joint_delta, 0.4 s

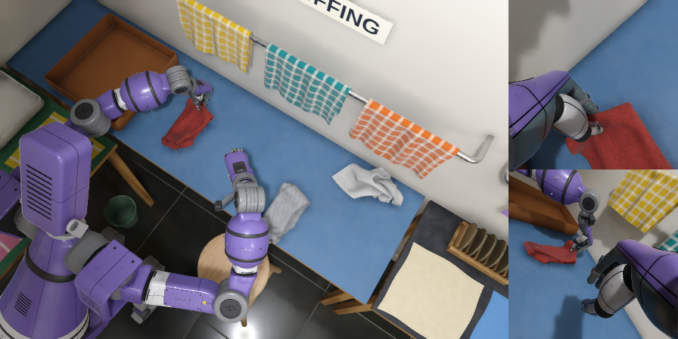R joints 108 69 -36 103 105 -74 -15, 543 -258 967, 18 21 -96, 64 72 27, 26, tips 15 26 125, 21 67 125, 4 68 125, -12 68 121. L joints 132 4 -84 41 75 -77 32, 716 16 821, -24 3 -97, -97 10 24, 4, tips 15 -37 124, 22 -55 127, 3 -55 127, -13 -52 122. Torso joints 217. Base. Camera 208 -553 2126, 30 19 -93, 57 -82 1

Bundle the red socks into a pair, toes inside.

R500500500500500500500499t500500500i500500500m500500500r500500500 L501480503459502505478529t500513500i499485499m500486499r501483499 B500500500
